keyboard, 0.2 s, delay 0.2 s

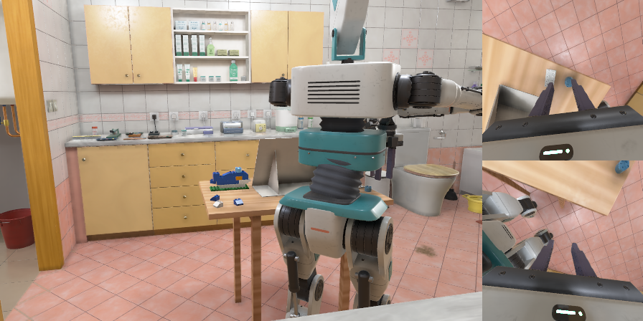R 553 330 1314, 0 100 0, 93 0 37, 46. L 603 390 1628, -1 100 1, 66 1 -75, 46. Base. Camera 475, 0 19 98, 100 1 0

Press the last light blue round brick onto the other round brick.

L> f9 s5
